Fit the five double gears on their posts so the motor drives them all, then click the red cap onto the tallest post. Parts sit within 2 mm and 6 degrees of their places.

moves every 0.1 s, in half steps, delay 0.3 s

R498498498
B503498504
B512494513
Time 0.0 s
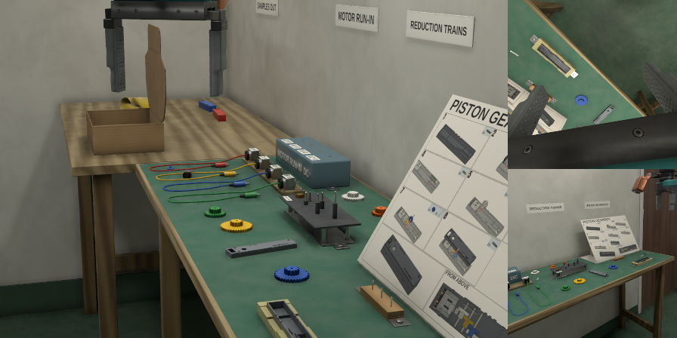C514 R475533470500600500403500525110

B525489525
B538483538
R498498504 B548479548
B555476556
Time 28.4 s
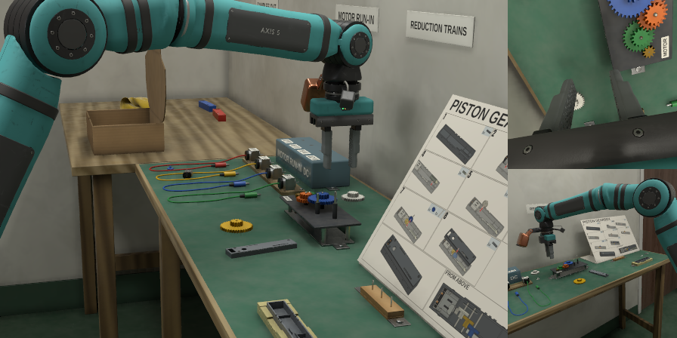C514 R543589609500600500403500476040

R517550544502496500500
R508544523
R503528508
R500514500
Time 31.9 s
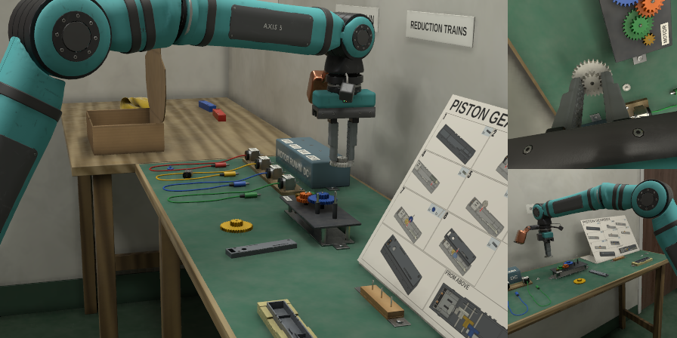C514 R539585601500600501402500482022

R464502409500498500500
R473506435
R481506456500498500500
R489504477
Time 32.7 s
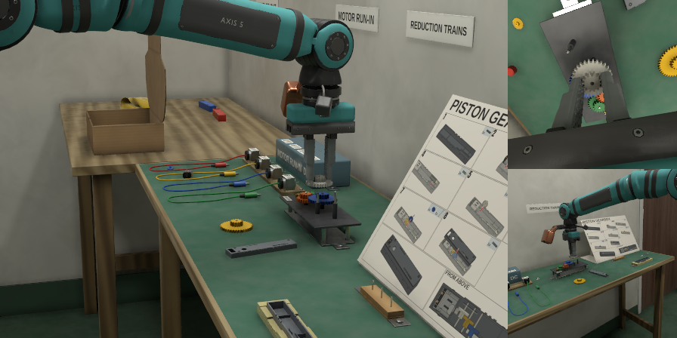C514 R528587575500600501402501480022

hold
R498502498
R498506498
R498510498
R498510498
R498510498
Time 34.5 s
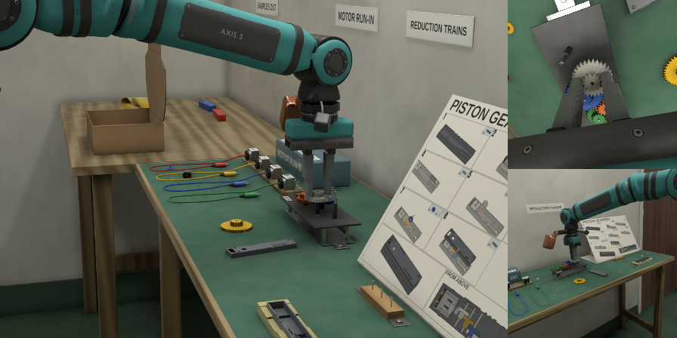C514 R528594574500600500402500480022

R498500498
hold
hold
R498498498
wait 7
R498496498500500500510
R498496498500500500508
hold
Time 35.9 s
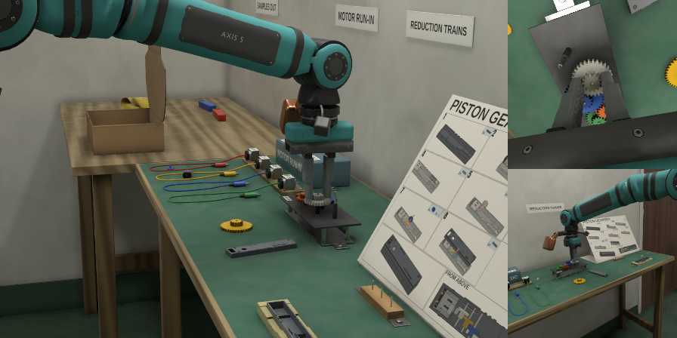C514 R528595574500600500402500480022

hold
R496494498
R490478499
R474462501
R441454504500500500500
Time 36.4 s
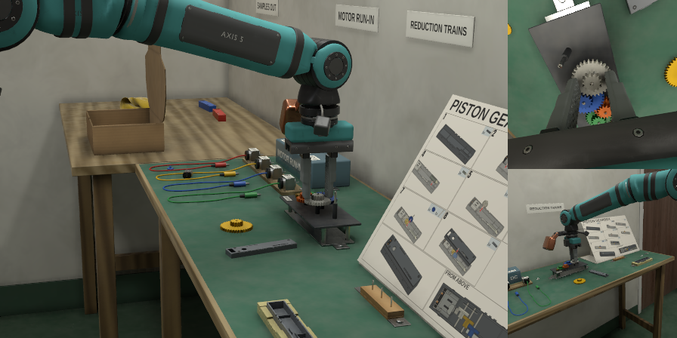C514 R528595574500600500402500480030

R409458508500500500510
R386474510
R378492511
R380518511
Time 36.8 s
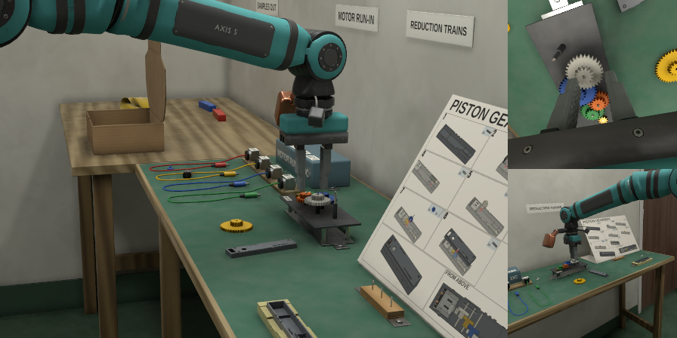C514 R522589575500600500402500480030

R390538510
R419556505
R447562502
R474556501
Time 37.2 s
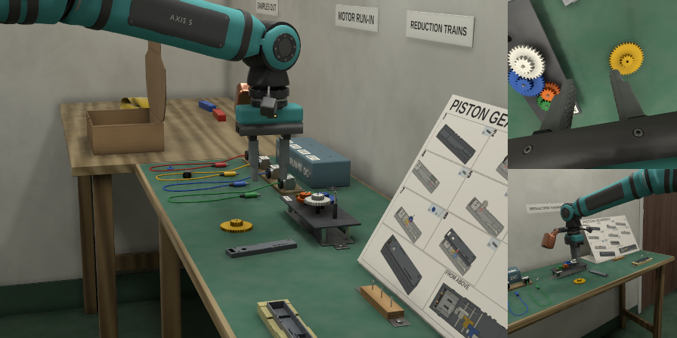C514 R501589578501600500402500479040

R488540501
R494522497500498500500
hold
R498498498
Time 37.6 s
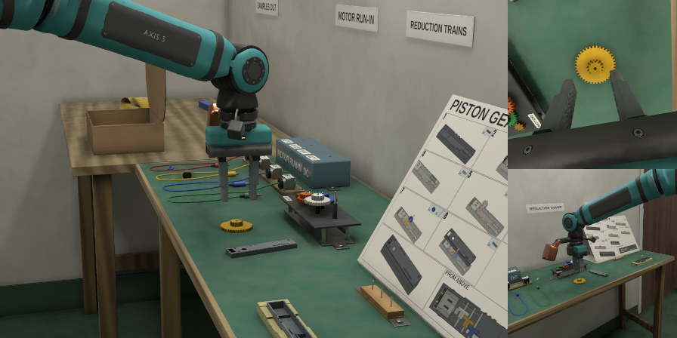C514 R492600579500600500402500480040

hold
hold
hold
hold
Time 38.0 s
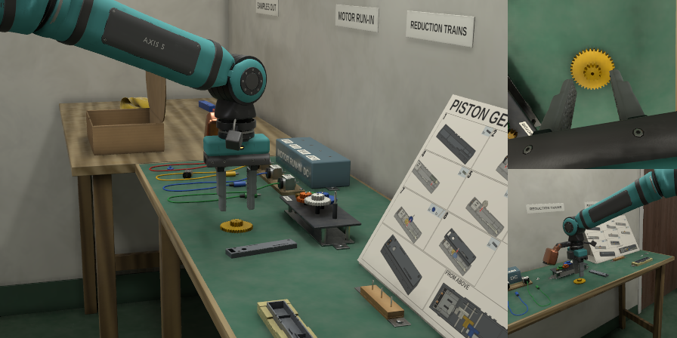C514 R492602579500600500402500479040

R500498498
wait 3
R498508498500502500500
R498520498500504500500
R498530498500506500500
R498530498500506500500
R498524500
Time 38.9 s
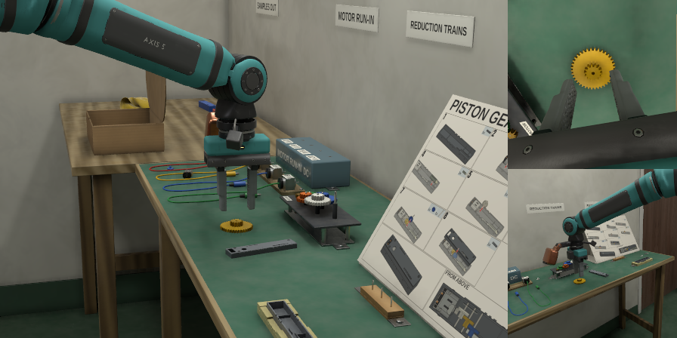C514 R492602579500600500402500479040

R498516500
hold
hold
hold
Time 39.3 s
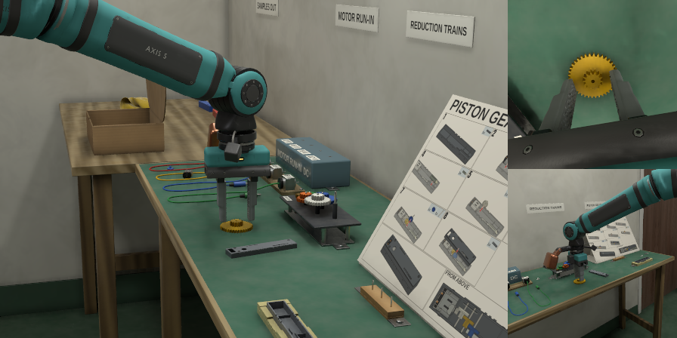C514 R492608579500600500402500482040

R498498498502500500471
hold
hold
hold
